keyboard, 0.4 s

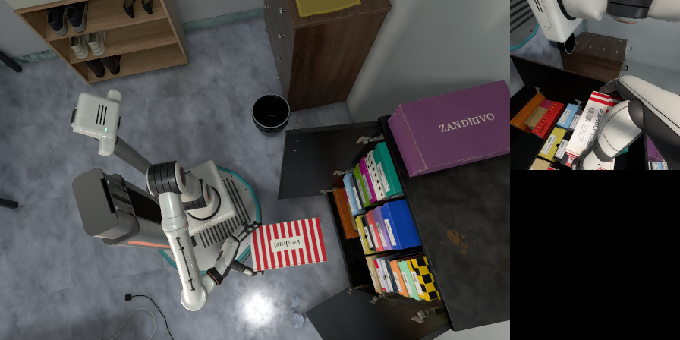R -46 1228 44, 88 46 8, -10 1 100, 136, tips 23 -18 172, 30 153 173, 6 152 174, -17 158 167, -39 148 145. Base. Camera 1987, -5 96 29, 100 5 0

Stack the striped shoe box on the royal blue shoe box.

> d56 r75 s7 q2 x2
